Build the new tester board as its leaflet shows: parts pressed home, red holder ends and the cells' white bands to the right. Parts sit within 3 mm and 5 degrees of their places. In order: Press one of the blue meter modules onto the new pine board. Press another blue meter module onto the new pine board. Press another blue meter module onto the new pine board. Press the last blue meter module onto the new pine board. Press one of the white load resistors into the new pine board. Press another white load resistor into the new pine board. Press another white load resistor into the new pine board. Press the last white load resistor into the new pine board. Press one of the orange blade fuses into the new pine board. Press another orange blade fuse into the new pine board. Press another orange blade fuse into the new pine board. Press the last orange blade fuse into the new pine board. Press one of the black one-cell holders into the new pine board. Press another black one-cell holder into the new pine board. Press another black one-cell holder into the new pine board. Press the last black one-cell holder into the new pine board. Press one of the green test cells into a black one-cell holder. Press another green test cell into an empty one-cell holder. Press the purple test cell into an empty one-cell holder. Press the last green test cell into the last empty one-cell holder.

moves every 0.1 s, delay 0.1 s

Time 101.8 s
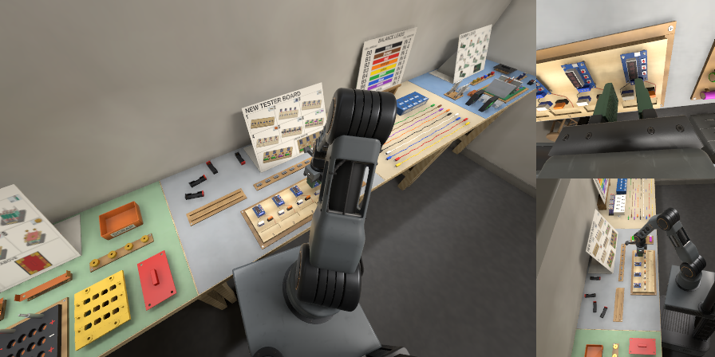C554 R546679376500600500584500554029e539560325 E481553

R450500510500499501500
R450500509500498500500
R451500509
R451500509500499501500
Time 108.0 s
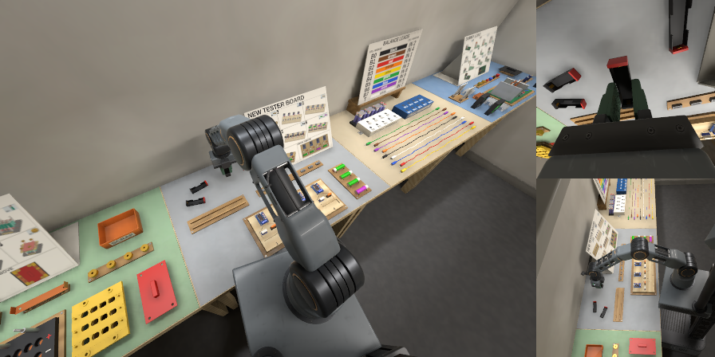C554 R458677389500600500593500537021e495578330 E481553

R549500483500518499500
R548500483499518499500
R548500483499518500500
R548500483500517500500
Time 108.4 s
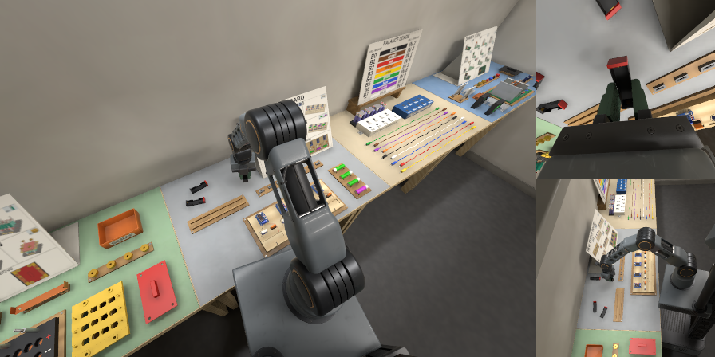C554 R479677382500600500599500511021e505567327 E481553

R548500483500517499500
R547501484499518499500
R548501484499518499500
R548500484500518500500
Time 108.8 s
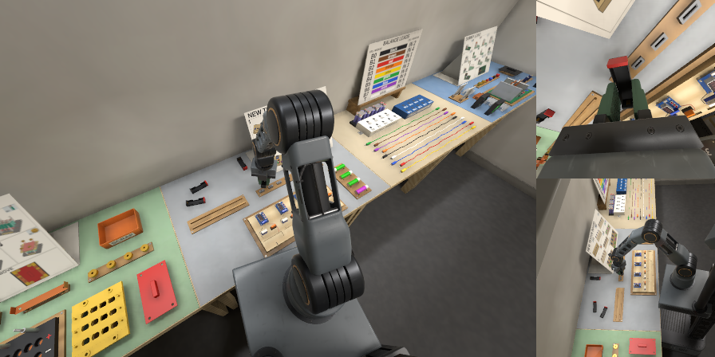C554 R500677375500600500599500484021e516561324 E481553

R548500483500518500500
R548500483500518499500
R548500483500517499500
R548500483500517499500
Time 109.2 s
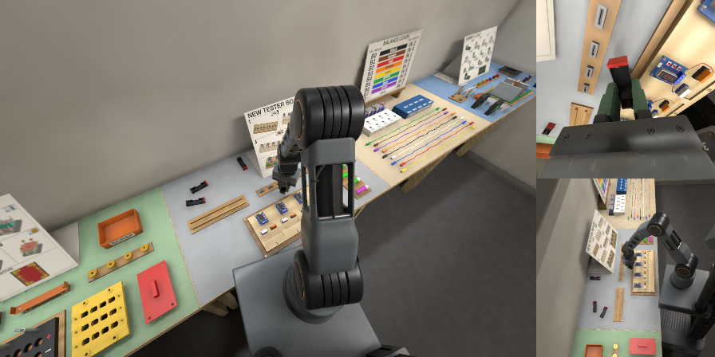C554 R520677367500600500591500458021e526556321 E481553

R548500483499518499500
R548500484499518500500
R548501484500518500500
R549501484500518499500
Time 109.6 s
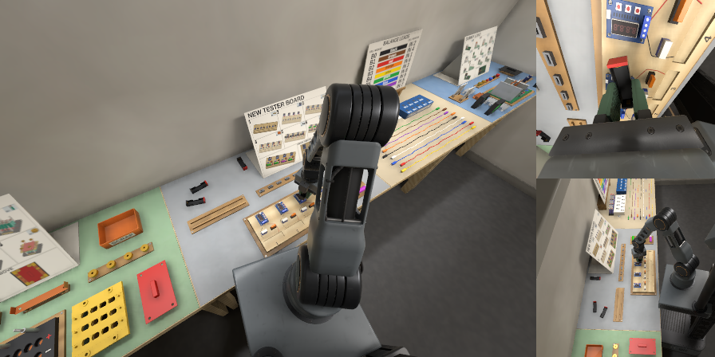C554 R541677360499600499576500435021e536554317 E481553

R544504485500516499500
R537509488500514499500
R526513492499510499500
R513515496499506499500
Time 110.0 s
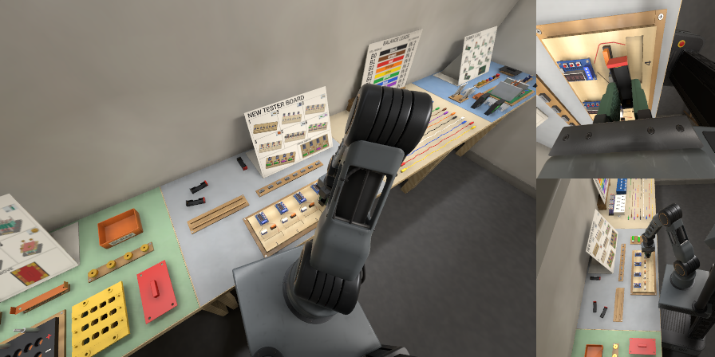C554 R560679354500600500558500419021e546554316 E481553

R505512499500503500500
hold
hold
hold
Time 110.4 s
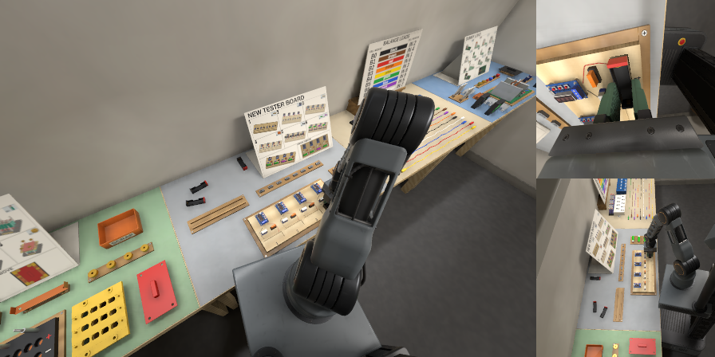C554 R563684352500600499553499415021e550557318 E481553

hold
R499502500
R498504500500501500500
R498504500
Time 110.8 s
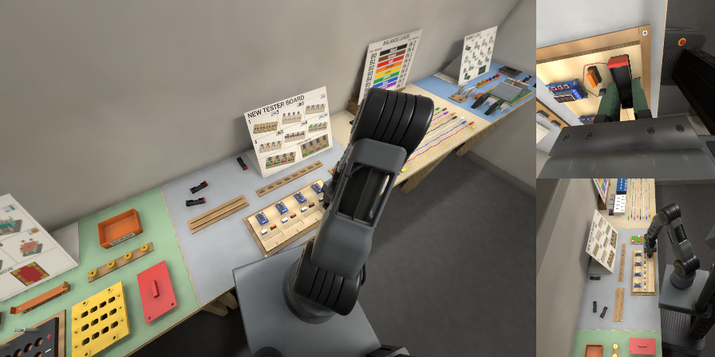C554 R563684352500600499553499415021e550557319 E481553

R500504500
R500504500
R500505500500500500500
R500506500
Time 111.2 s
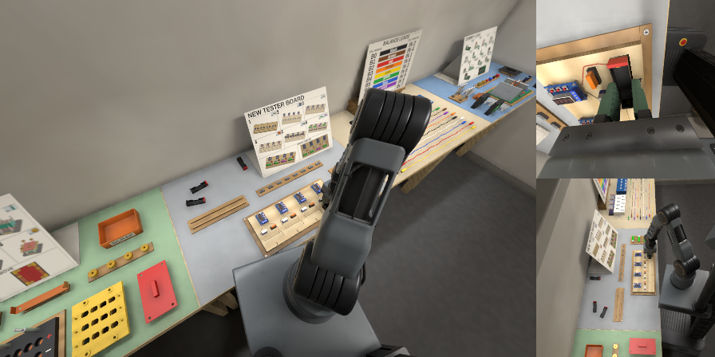C554 R563685353500600500553500415021e550558320 E481553

R500507500
hold
R500506500
R500505500
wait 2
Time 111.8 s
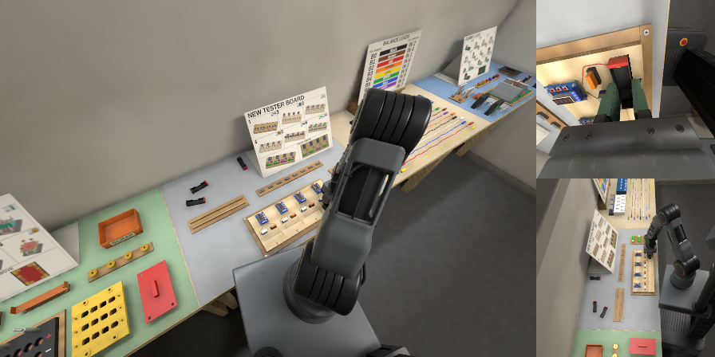C554 R563685353500600500553500415021e550558320 E481553

R500502500
R500499500
R500497500
R500495500
hold
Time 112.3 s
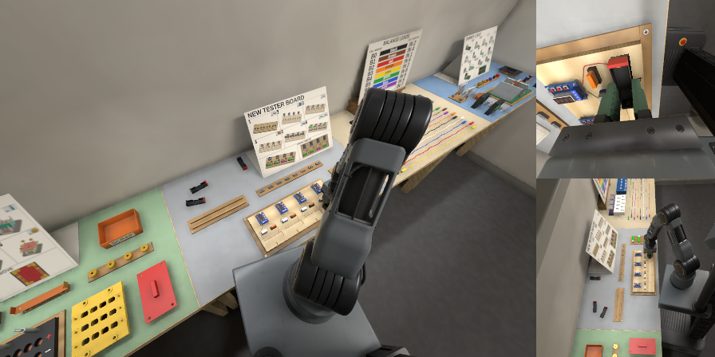C554 R563685353500600499553500415021e549558319 E481553

R500499500
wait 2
R500501499
R501503499
R501504499
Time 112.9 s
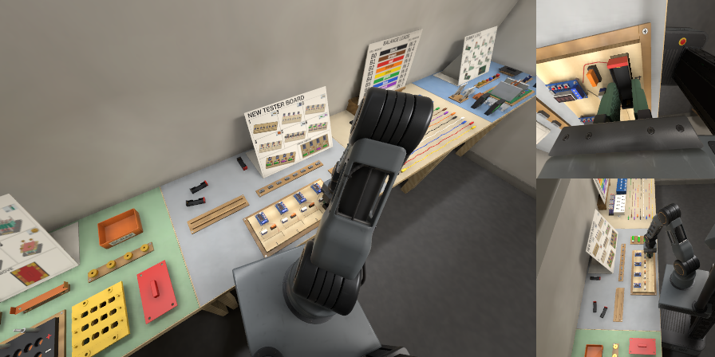C554 R563684352500600499553500415021e549557319 E481553

R500504500
R500504500
R500504500
R500504500
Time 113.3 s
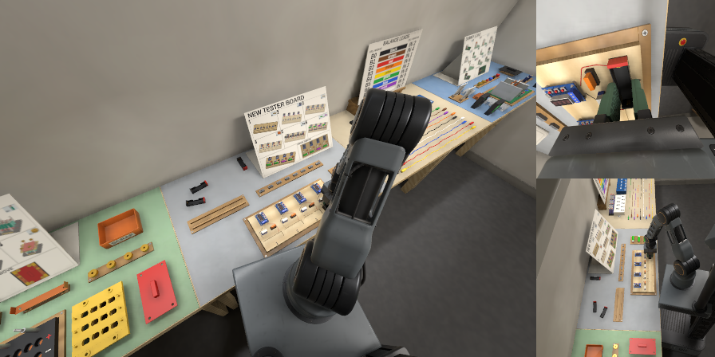C554 R563686352500600499553499415021e550558320 E481553

R500503500
hold
R500501500
hold
hold
R500501500500500500510
R500501500500500500509
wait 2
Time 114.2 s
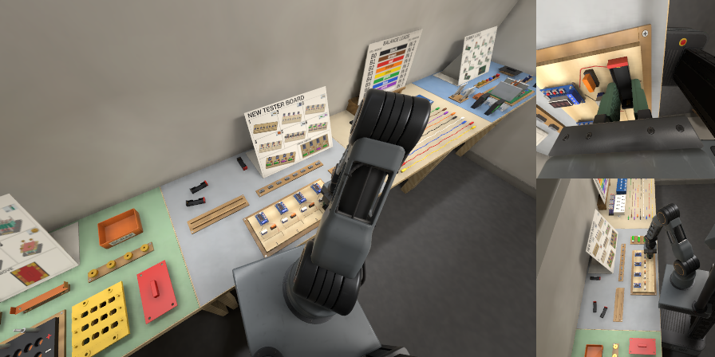C554 R563687352500600499553499415021e550559320 E481553

hold
hold
R499495500
R499485500
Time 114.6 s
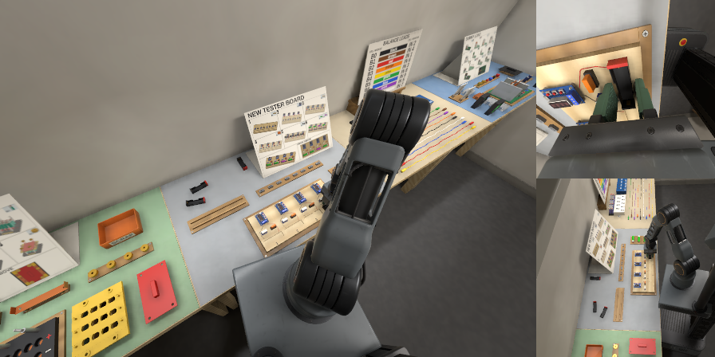C554 R563687352500600499553499415030e550559321 E481553

R491480503500497500500
R478482507499491500500
R466488512498484499506
R459494515498477498500
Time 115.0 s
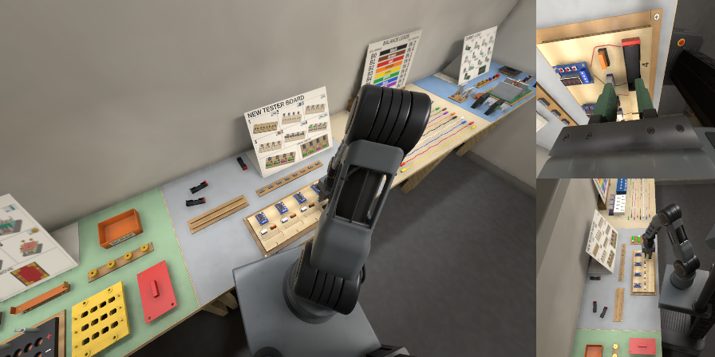C554 R557679354500600499560499420030e546555316 E481553

R455498516498473498500
R454500516498472498500
R455501516498472497500
R455501517498472497500
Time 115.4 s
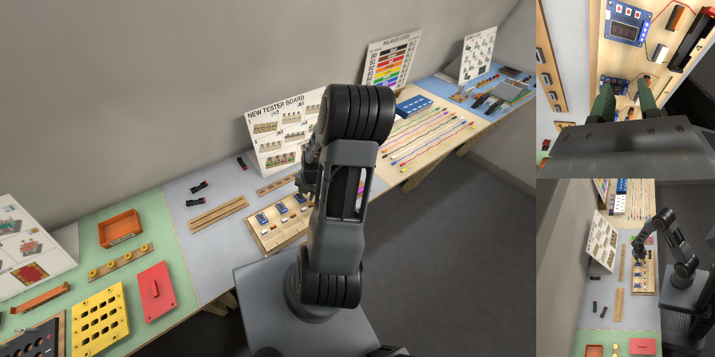C554 R538678361505600497586494450036e535555319 E481553

R455500517499472497500
R455500517499472497500
R455500517500472498500
R455500517500473498500
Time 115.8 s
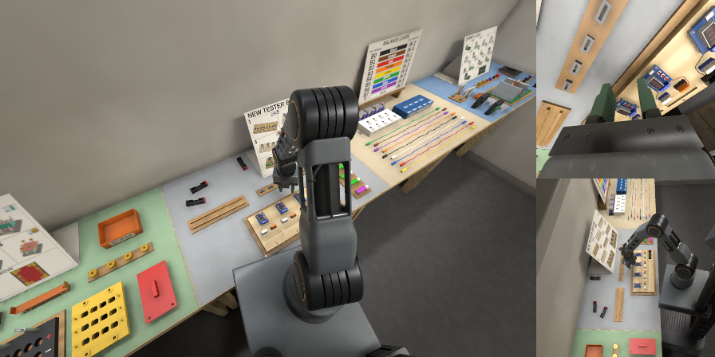C554 R518678368512599498599488490036e523558322 E481553

R455500517500473497500
R455500517500472497500
R458501516501474497500
R463504514502478498500
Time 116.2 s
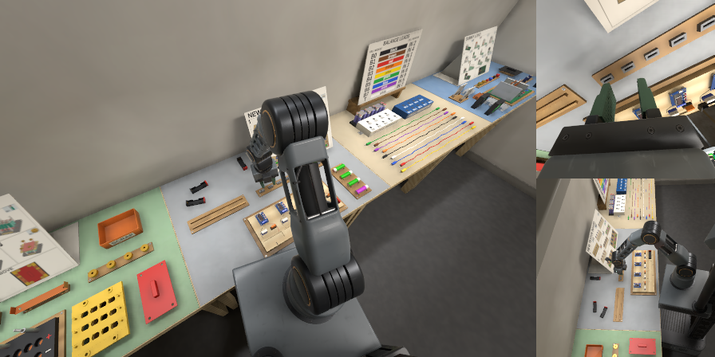C554 R499678375516599504594484531036e512562324 E481553

R472507511501484499500
R483510507501490499500
R491509507501495500500
R492505510500498500500
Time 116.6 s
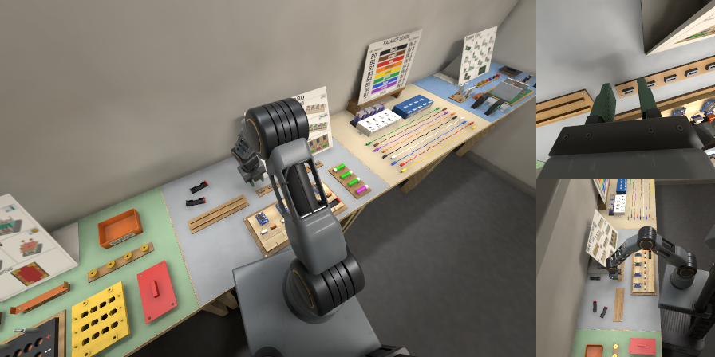C554 R488682379517598509584481550036e505567326 E481553

R490503517
R486503523
R483503527
R481504531
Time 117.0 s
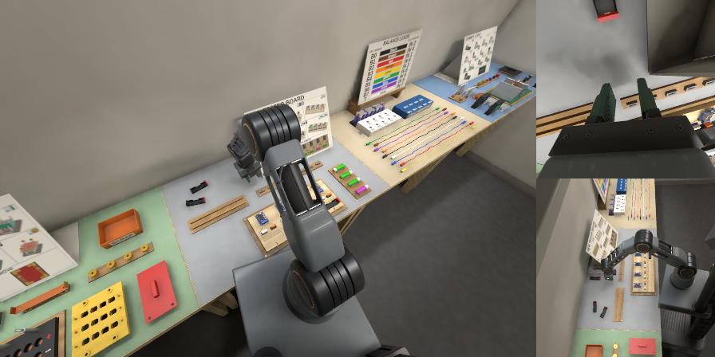C554 R483684388517598509584481551036e502572330 E481553

R480504533
R480504533
R481504531
R482504529
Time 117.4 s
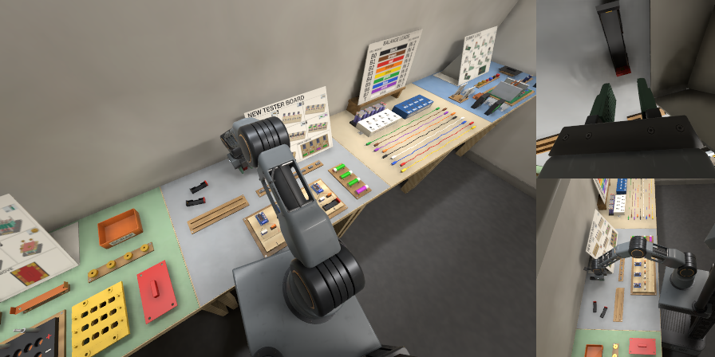C554 R474685402517598509584481550036e498584336 E481553

R485503524
R488503519
R492502513
hold
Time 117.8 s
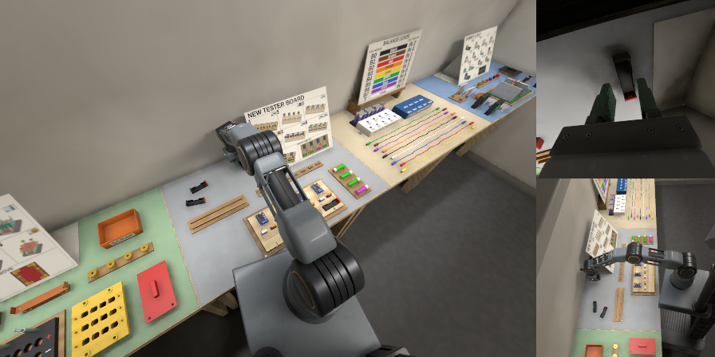C554 R468687411517598509584481550036e495597340 E481553

hold
hold
R502504502
R503509503501500501500
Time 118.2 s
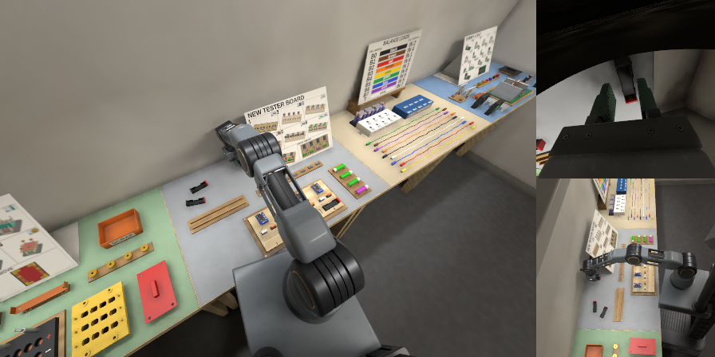C554 R468687412517598509584481550036e495599341 E481553

R503510502
R502508500
R501505501
R501503501500500500464
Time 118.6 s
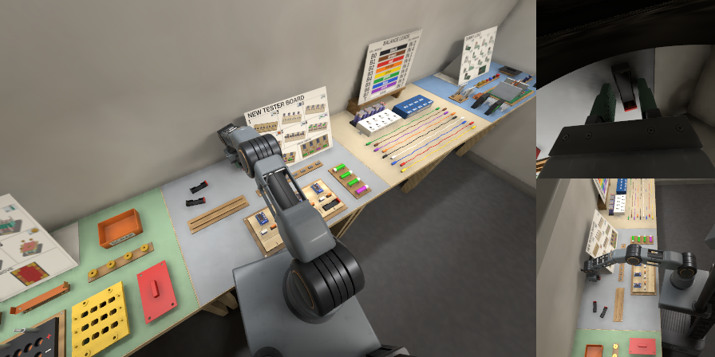C554 R469691413516598510584481550036e496601342 E481553

hold
hold
hold
hold
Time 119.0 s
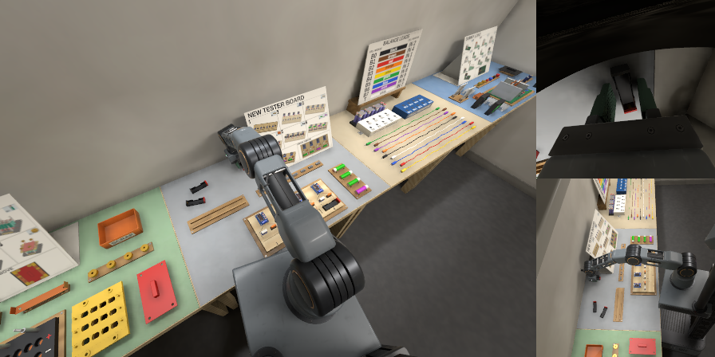C554 R469691413516598510584481550030e496602342 E481553

hold
hold
hold
R500498500
R500492500
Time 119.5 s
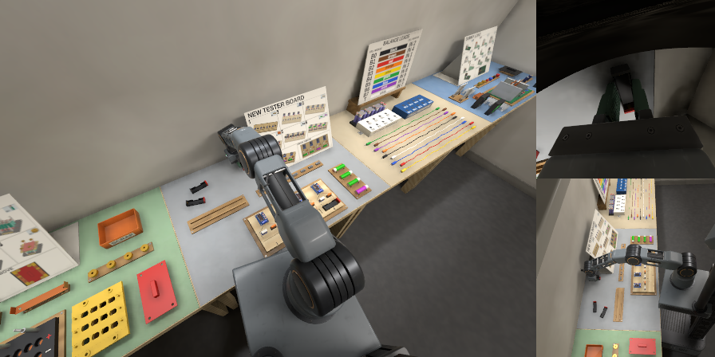C554 R469691413516598510584481550022e496602342 E481553

R501486499
R504485493
R508488486
R512490480
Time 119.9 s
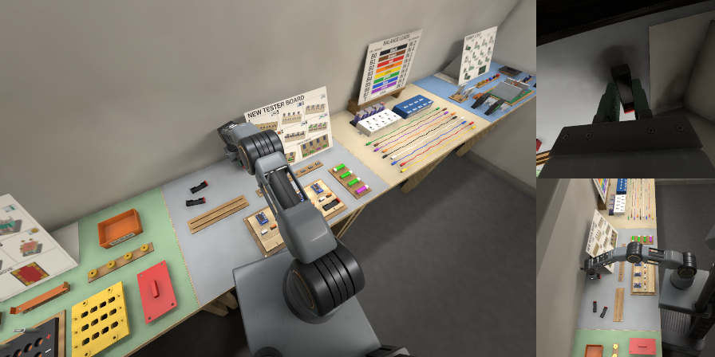C554 R470686411516598510584481550022e496597341 E481553

R516491475
R519492471
R520492468
R520491467
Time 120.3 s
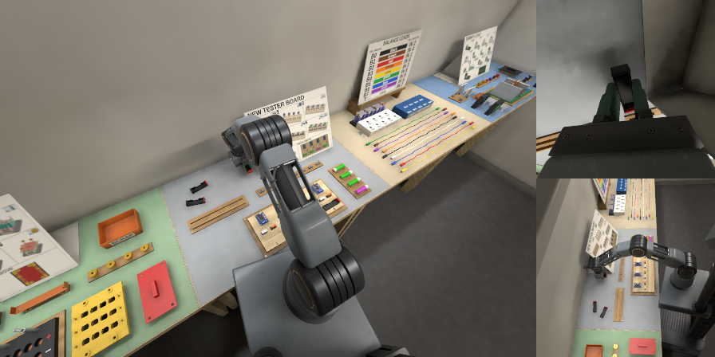C554 R477682400516598510584481550022e499582336 E481553

R520491468
R519492470
R517493473
R513494478
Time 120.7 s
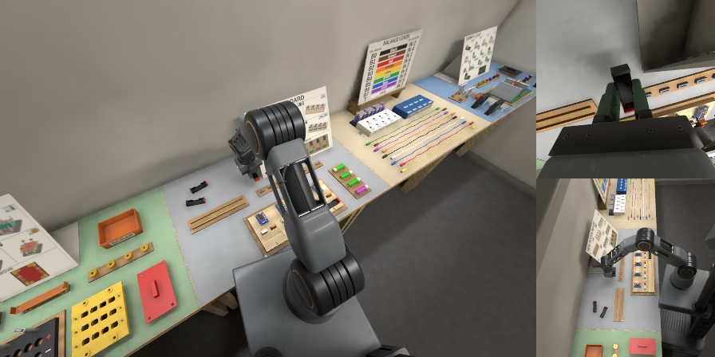C554 R486679386516598510584481550022e504570328 E481553

R511496483499499500500
R513498486499493500500
R518499487500486500500
R525500483499477501500
